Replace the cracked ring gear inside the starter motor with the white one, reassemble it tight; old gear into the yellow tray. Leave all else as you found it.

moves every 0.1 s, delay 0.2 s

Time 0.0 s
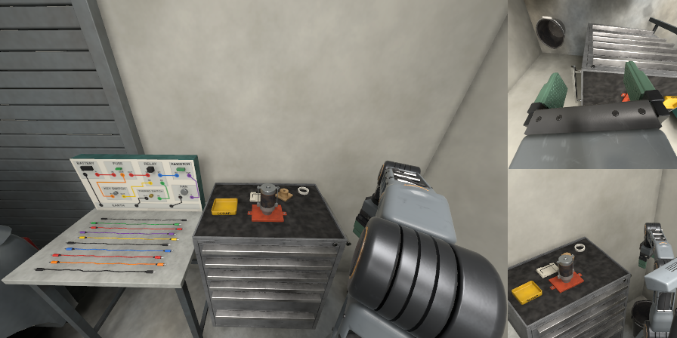C527 R589602341501600499403500475094e537544275

hold
R500497500
R500490500e500491500
R500482500e500482500
R500477500e500478500
R500476500e500479500
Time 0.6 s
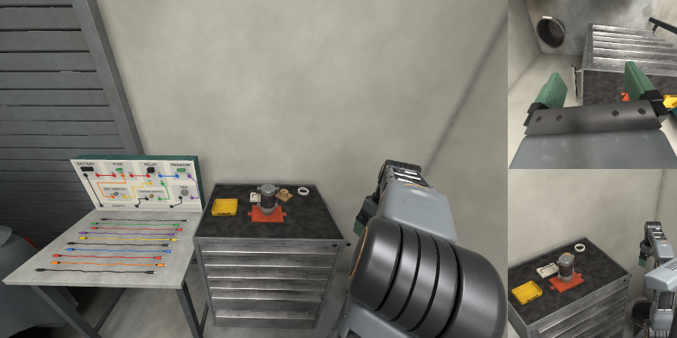C527 R589601341501600499403500475094e537545274

R500478500e500480500
R500484500e500480500
R500493500e500486500
hold
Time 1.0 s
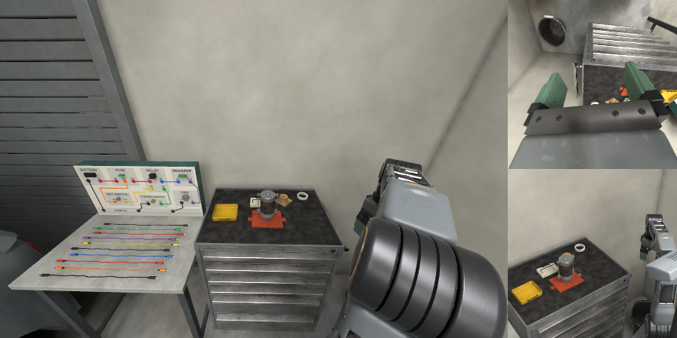C527 R589601341501600499403500475094e537545274

hold
hold
hold
B500500499
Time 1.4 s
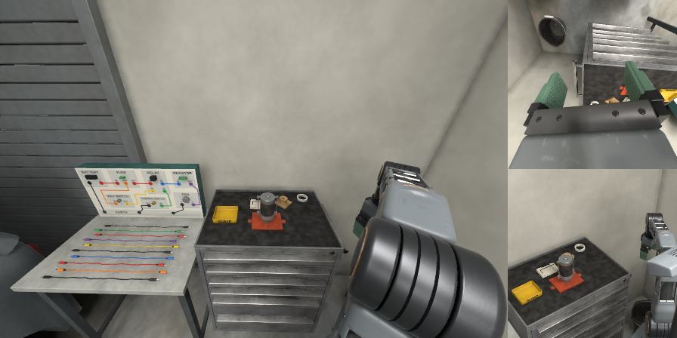C527 R589602341501600499403500475094e537544275

B500500492
B500500478
B500500460
R501500500 B500500446
B500500436
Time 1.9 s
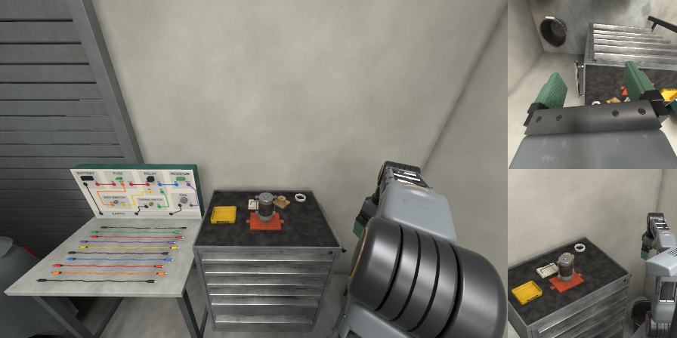C527 R589602341501600499403501475094e537544274

R501500499 B500500431
B499500428
B499500430
B500500435
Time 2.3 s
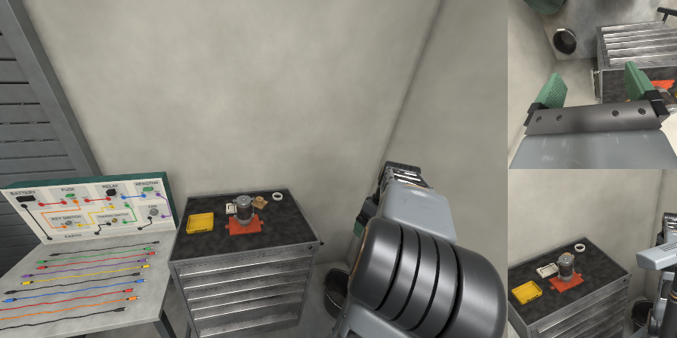C527 R589602341501600499403500475094e537544274

B500500444
B500500457
R500500500 B500500472
R499500501 B501500488
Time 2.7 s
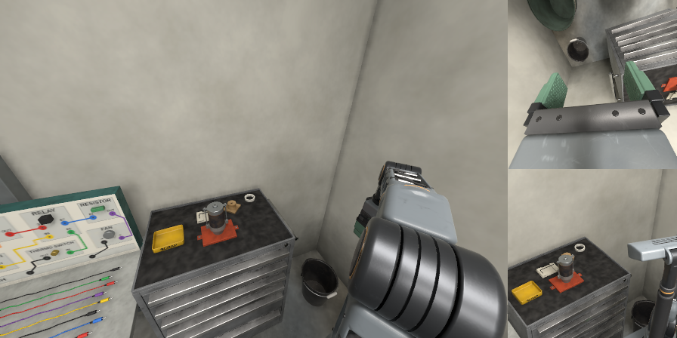C527 R589602341501600499403500475094e537544274

B506500501
B518500510
B533501517
B545501523
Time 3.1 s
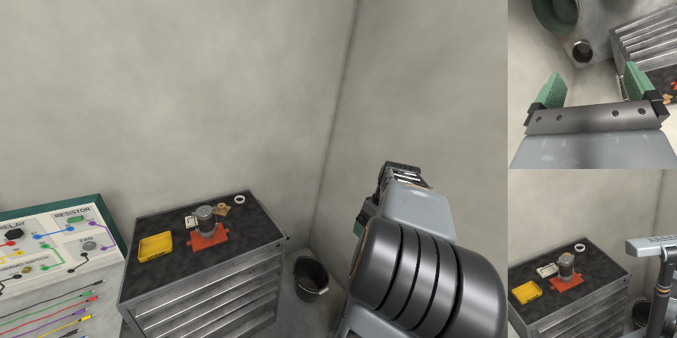C527 R589602341501600499403500475094e537544275

R498500503 B554501527
B559502528
B561502530
B559502528
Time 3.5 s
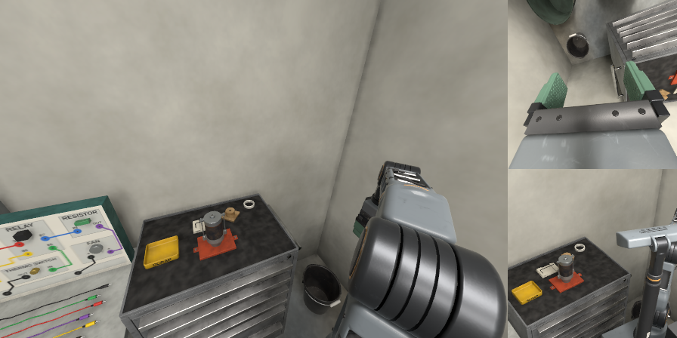C527 R589602341501600499403500475094e537544275

B553501524
B544501520
R501500498 B533501515
B518500509
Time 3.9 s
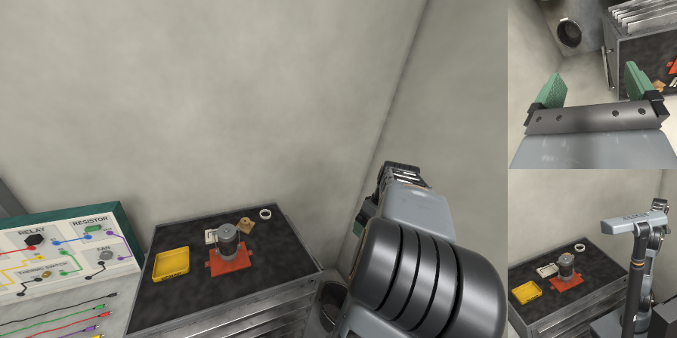C527 R589602341501600499403500475094e537544274

hold
hold
hold
hold
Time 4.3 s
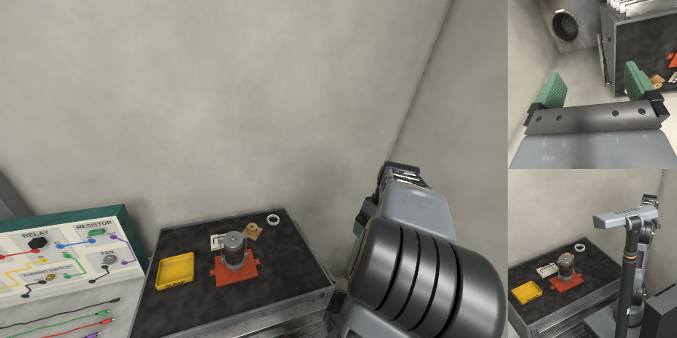C527 R589602341501600499403500475094e537544274

R500500500
hold
hold
hold
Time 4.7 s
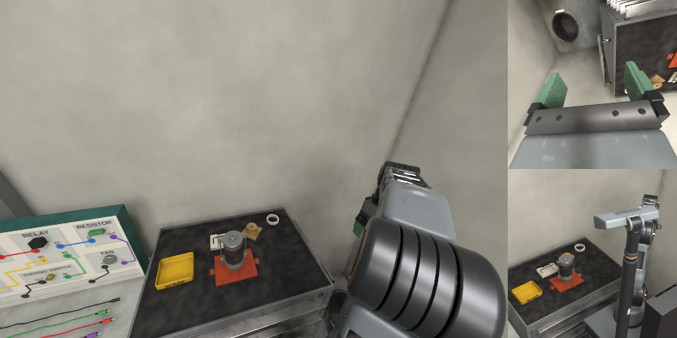C527 R589602341501600499403500475094e537544275

R495500501500500500460
R487500502500501500460
R475501504500501500460
R465501505500502500500
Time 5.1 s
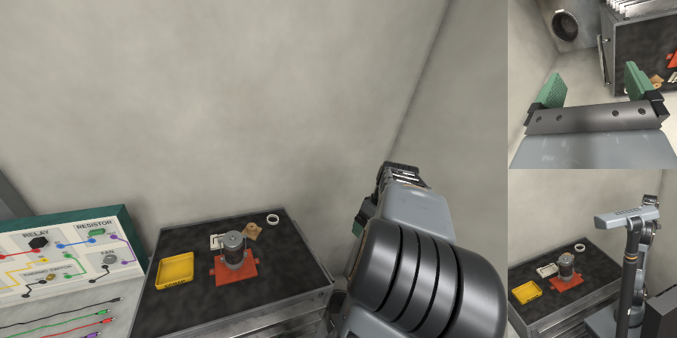C527 R587602341501600499403500475094e537544274

R456501507500502500460
R449502508500502501460
R446502508500503501460
R446502508500503501463
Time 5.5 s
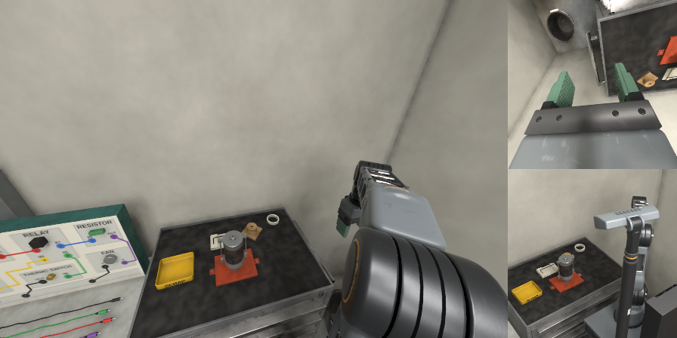C527 R571603344501600499403501477062e533543270

R446503508500503501500
R446503509500503501500
R445503509500503501500
R445503509500502501500
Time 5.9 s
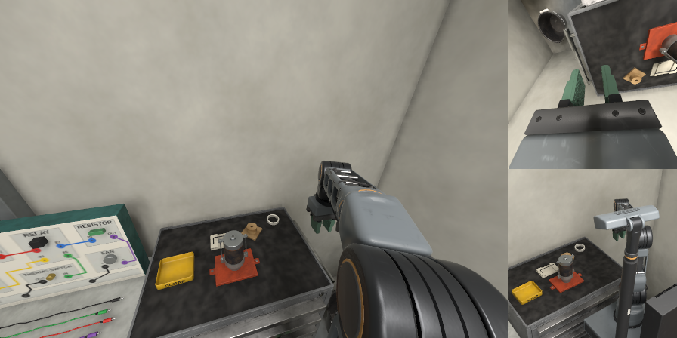C527 R548604347501600499402501482026e530543266

R446504508500502501500
R446505509500503501500
R446505509500503501500
R445506509500503501500
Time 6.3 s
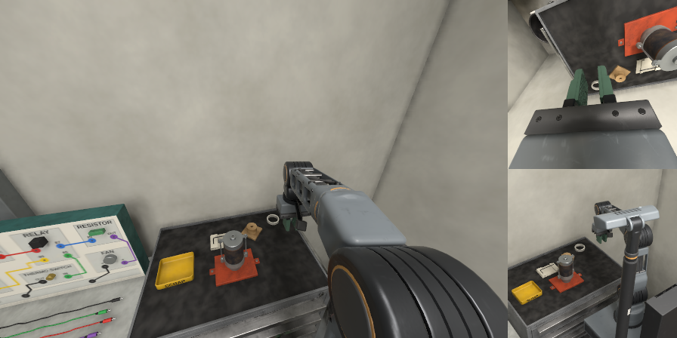C527 R525606351501600500401501485020e529543267

R446507509500503501500
R448508509500503501500
R453510508
R460511506500502500500
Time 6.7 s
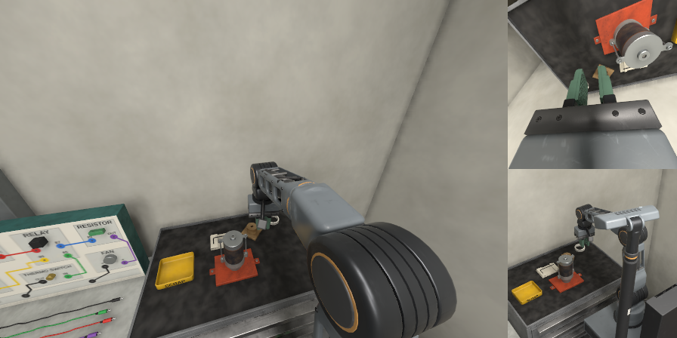C527 R502608355500600500401500490020e526543274

R474510505
R486509503500501501500
R494505502
hold
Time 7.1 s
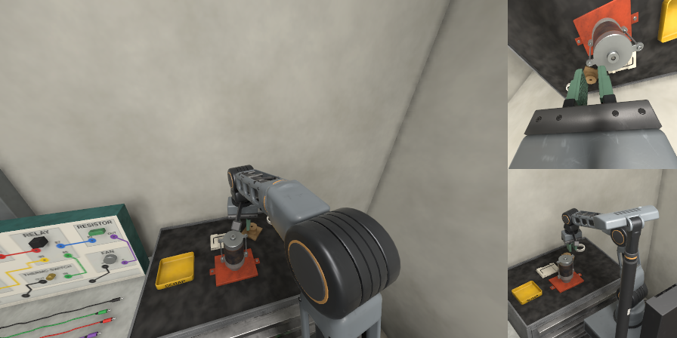C527 R488613357501600500400501492020e522545281

R500500500
hold
hold
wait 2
R503503502500500500494
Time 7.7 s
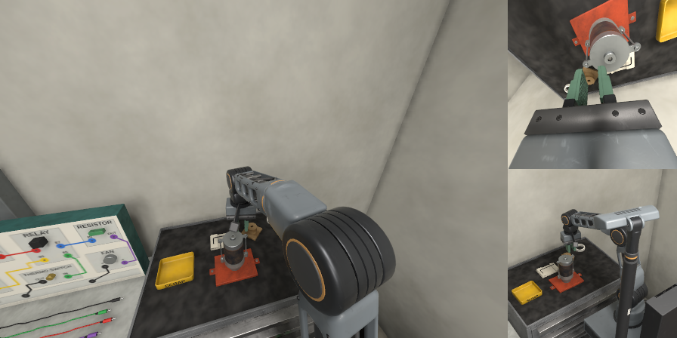C527 R487613357500600500400500492020e521545282

R505506503500500499500
R508511505
R508515505
R506518503
R502519501
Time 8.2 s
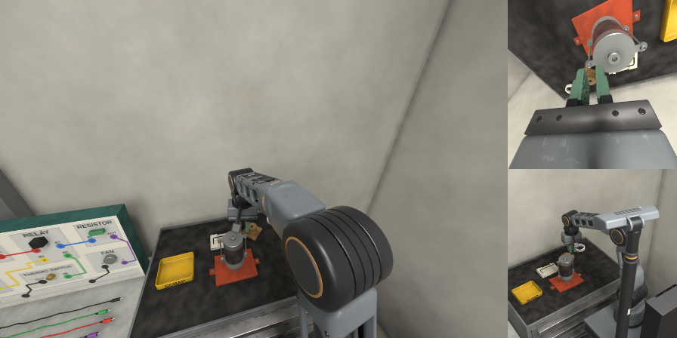C527 R489616359501600500400501492014e521545283

R500516500
R500512500
R500506500
hold
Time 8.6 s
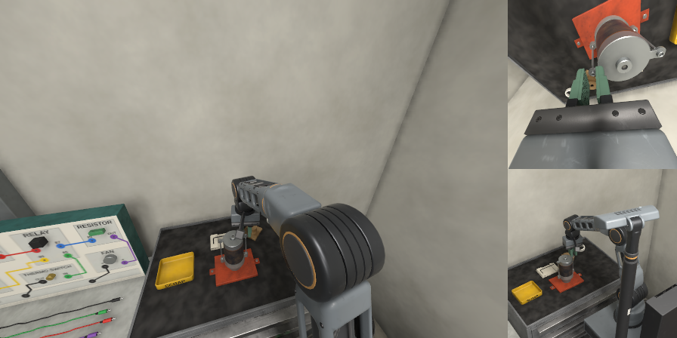C527 R490624359501600500400501492014e520546285

hold
R500499500500500500486
hold
R500500500
hold
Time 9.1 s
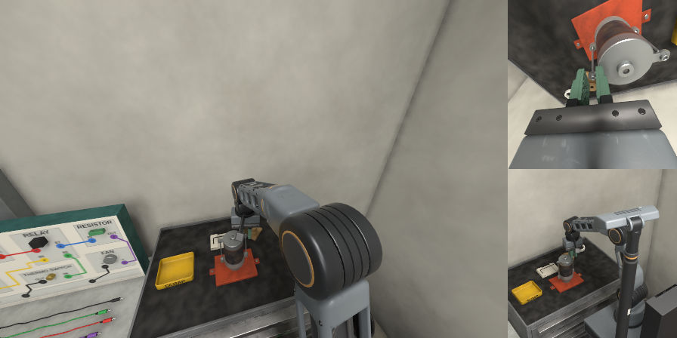C527 R490625359501600500400501492014e520546286

hold
hold
R501500500500497500500
R501500500500478500500
R501500500500457500500
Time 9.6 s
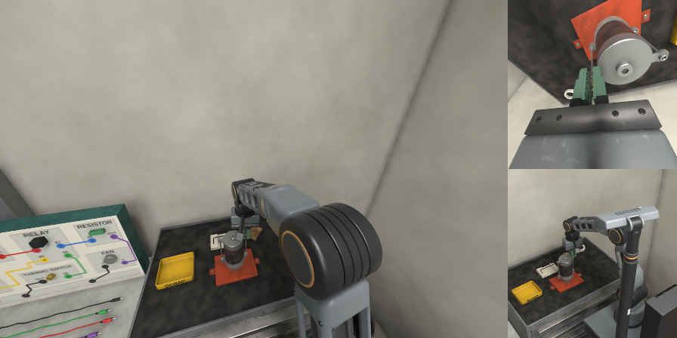C527 R490625359500600500400500492007e520546286

R501500500500447500500
R501500500500445500500
R502500500500445500500
R502500500500445500500
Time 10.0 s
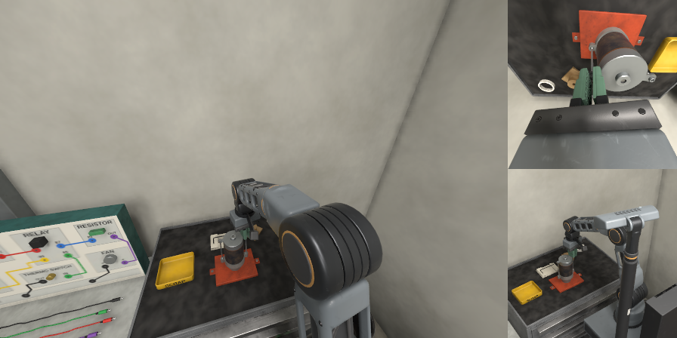C527 R490625359500600500417500444007e520546286

R502500501500445500500
R502500501500445500500
R502500501501445500500
R502500501501444500500
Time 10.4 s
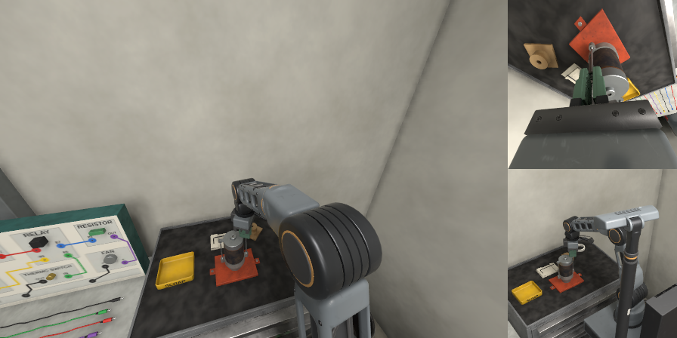C527 R490625359500600499484499401007e520546286

R502500501501445500500
R502500502500445500500
R502501502501445500500
R502501502501445500500
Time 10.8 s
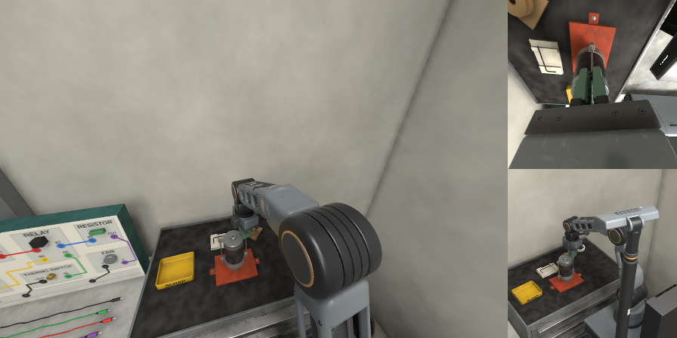C527 R490625359500600499560499420007e520546286

R501501502501445500500
R501501502500448500500
R501501502500467500500
R501501502501487500500
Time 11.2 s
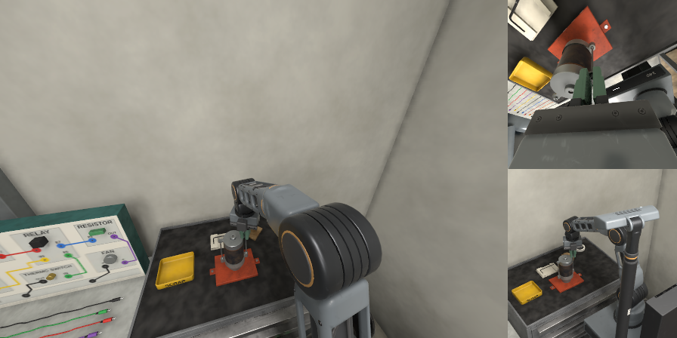C527 R490625359501600499599499488007e520546286

hold
hold
R501501502500500500510
R501501502500500500506
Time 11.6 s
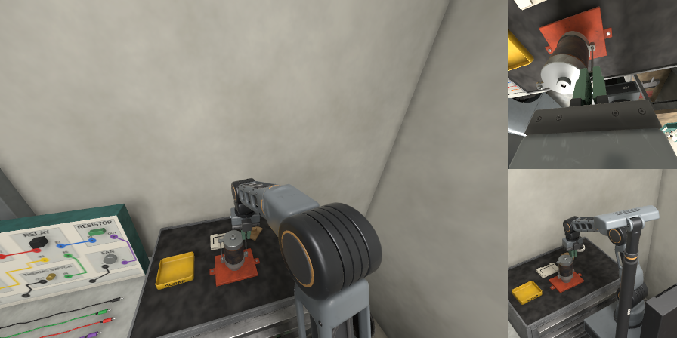C527 R490625359501600499598499518007e520546286

hold
hold
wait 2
R500500500500504500500
R500500500500524500500
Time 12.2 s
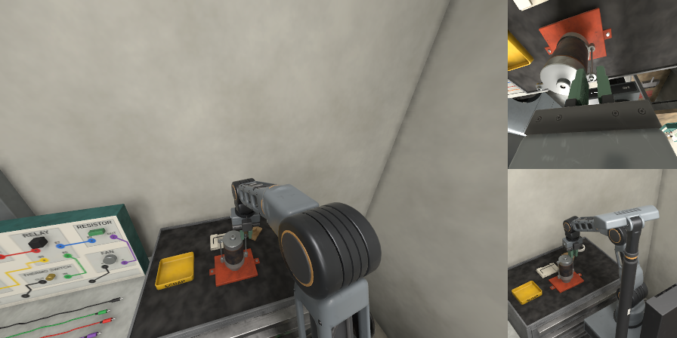C527 R490625359501600499598499518017e520546286

R500500500500544499500
R500500500500554499500
R500500500500556500500
R500500500500556500500
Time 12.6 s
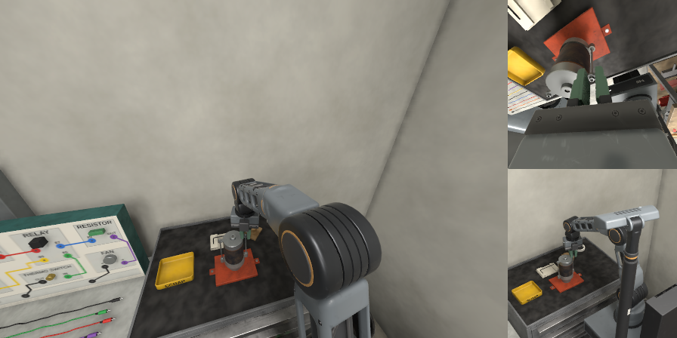C527 R490625359501600499599499485013e520546286

R500500500500556499500
R500500500500556499500
R500500500500556500500
R500500500500557500500
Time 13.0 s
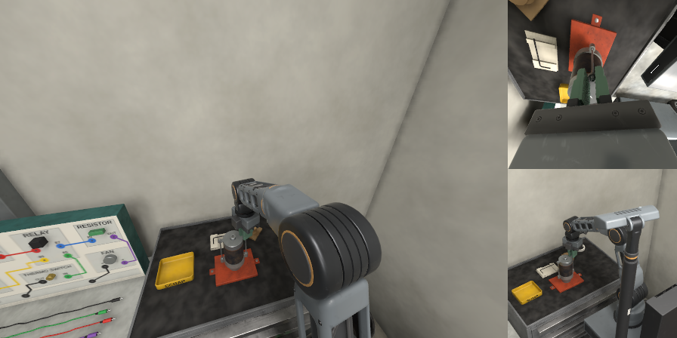C527 R490625359501600499555499417013e520546286

R500500500500556500500
R500500500500555499500
R501500500500557499500
R500500500500556500500
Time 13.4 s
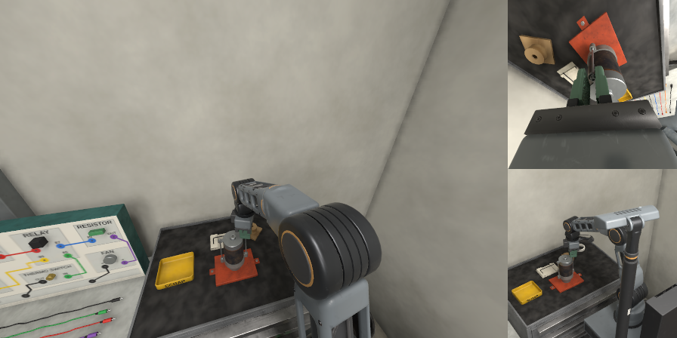C527 R490625359501600500476500403013e520546286

R500500500500556500500
R500500500500556500500
R500500500500556500500
R500500500500556500500
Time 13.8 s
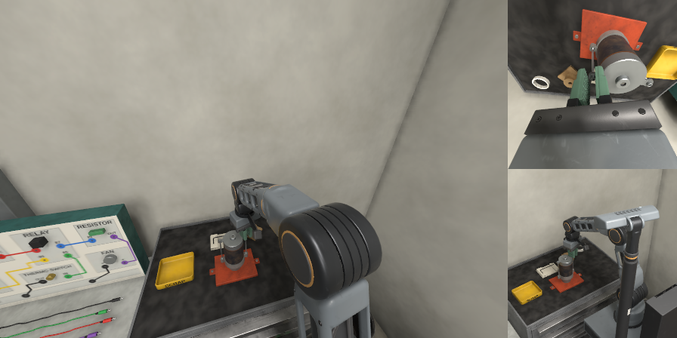C527 R490625359501600500412501453013e520546286

R500500500500557500500
R500500500500557499500
R500500500500556499500
R500500500500555500500
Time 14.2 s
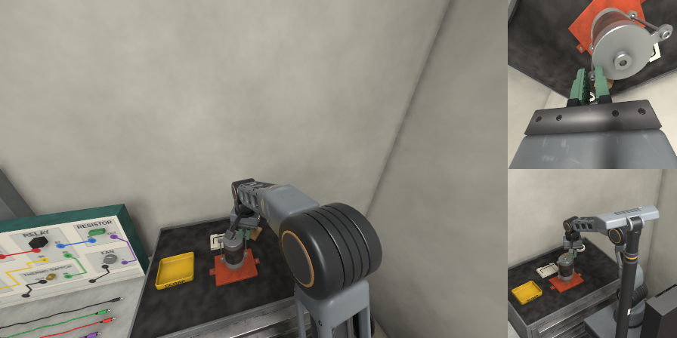C527 R490625359501600500406501534013e520546286

R500500500500556500500
R500500500500556500500
R500500500500556500500
R500500500500556500500
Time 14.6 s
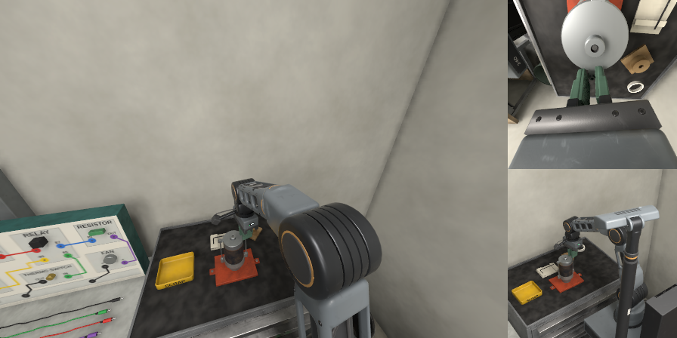C527 R490625359501600500462501592013e520546286

R501500500500556500500
R500500500500556499500
R500500500500553499487
R500500500500534500500
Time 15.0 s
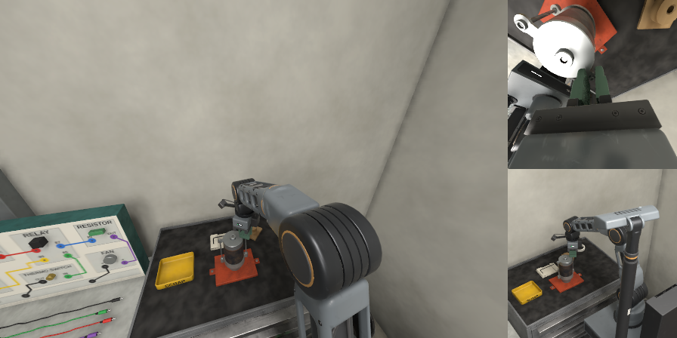C527 R490625359501600500542500591013e520546286

R500500500500514500500
R500500501500502500500
R501500501500494500500
R501500501500475500500
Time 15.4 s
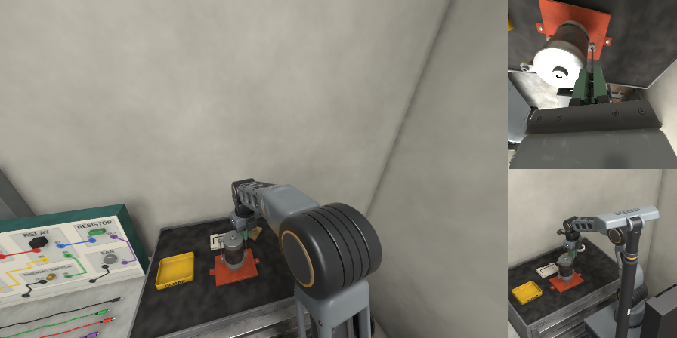C527 R490625359501600499582500557008e520546286

R501500501500455500500
R501500501500445500500
R501500501500444501500
R501500501500444501500
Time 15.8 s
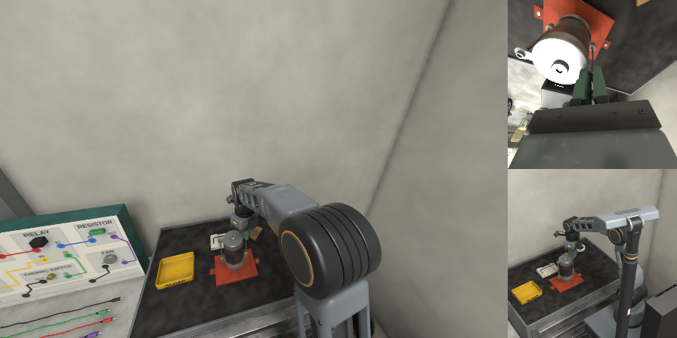C527 R490625359501600499558500581007e520546286

R501500501500443500500
R501500501500442500500
R501500501500443501500
R501500501500443501500
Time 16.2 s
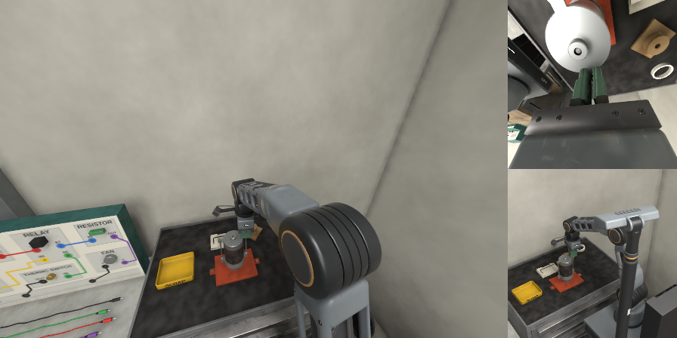C527 R490625359501600499480501598007e520546286

R501500501501442500500
R501500501501443500500
R501500501500443500500
R501500501500443500500
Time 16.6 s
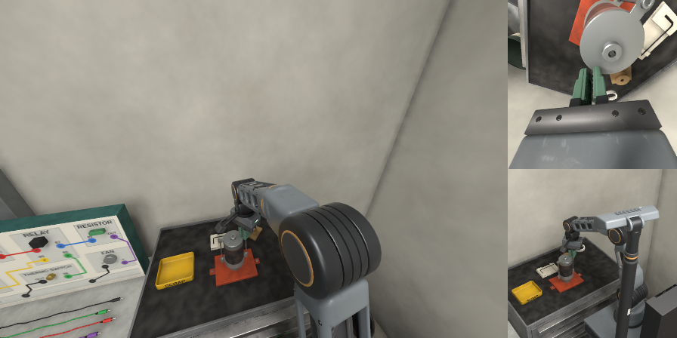C527 R490625359501600499414501551007e520546286

R501500501500443500500
R501500501500443500500
R501500501500443500500
R501500501500442501500
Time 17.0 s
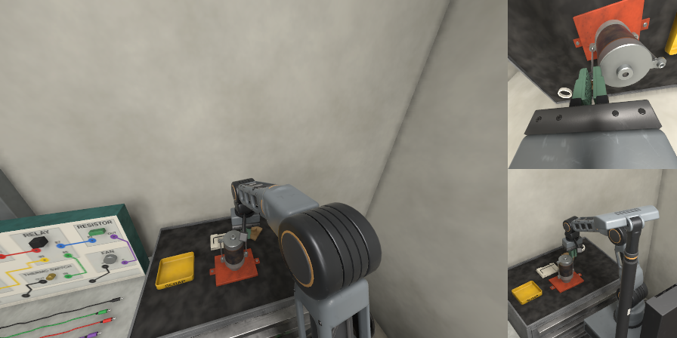C527 R490625359501600499404501471007e520546286

R501500501500442501500
R501500501500443500500
R501500501501443500500
R501500501501443500500
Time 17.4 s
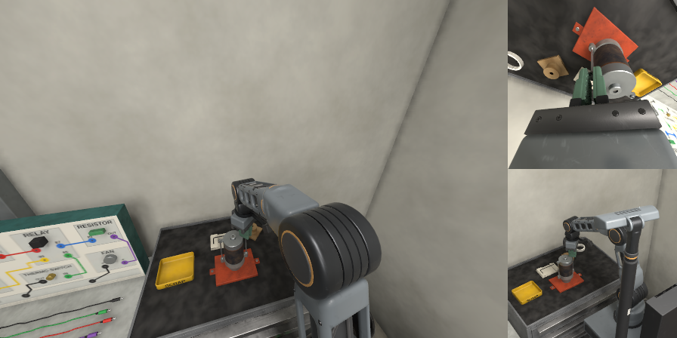C527 R490625359500600499457499410007e520546286

R501500501500443500500
R501500501500443500500
R501500501500443500500
R501500501500443501500
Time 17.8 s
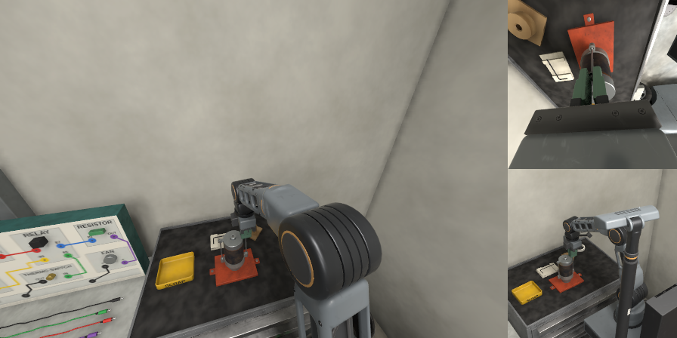C527 R490625359501600499537499407007e520546286

R501500501500443501500
R501500501501444500500
R501500501501447500510
R501500501500464500506
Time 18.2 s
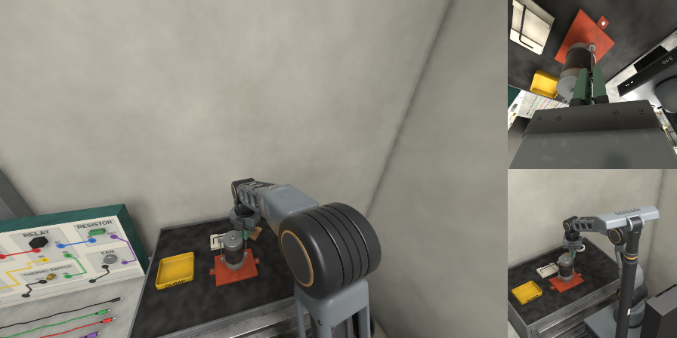C527 R490625359501600499594499465007e520546286

R501500501500483500500
hold
hold
hold
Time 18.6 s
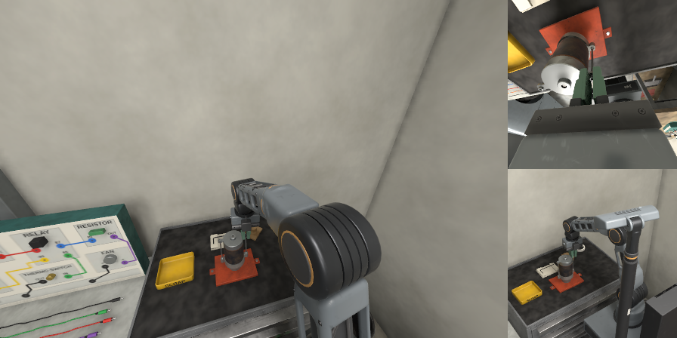C527 R490625359501600499599499517007e520546286

hold
hold
hold
R500500500500523500500
R500500500500546500500
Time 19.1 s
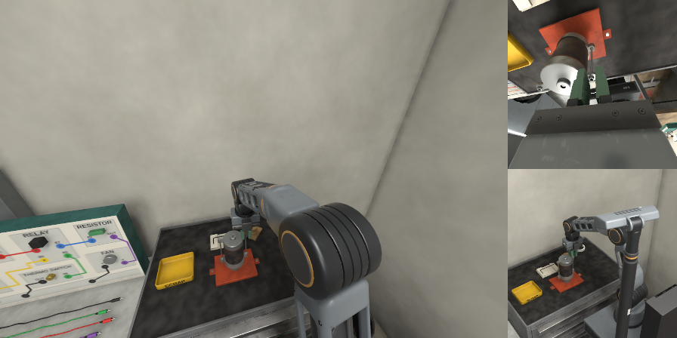C527 R490625359501600500598499517013e520546286

R500500500500555500500
R500500500500556500500
R500500500500556500500
R500500500500556499500
